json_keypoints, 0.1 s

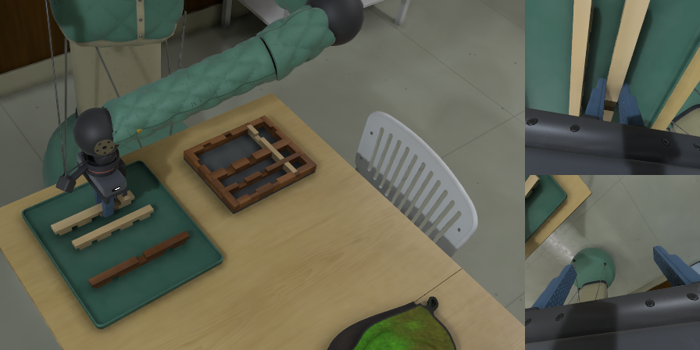R 590 -374 313, 0 0 -100, 0 -100 0, 110. L 727 -86 29, 0 0 -100, -91 -42 0, 19. Camera 1646 -98 1120, -64 24 -73, 22 97 12
{"right": {"points": [590.7, -374.0, 432.6, 590.4, -309.1, 312.6, 590.4, -439.1, 312.6]}, "left": {"points": [727.4, -86.1, 148.7, 709.6, -93.8, 28.7, 744.7, -77.5, 28.7]}}

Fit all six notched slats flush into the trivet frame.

{"right": {"points": [590.2, -373.8, 432.8, 590.1, -308.9, 312.7, 590.1, -438.9, 312.8]}, "left": {"points": [727.5, -84.4, 178.2, 718.2, -88.1, 58.2, 736.2, -79.4, 58.2]}}
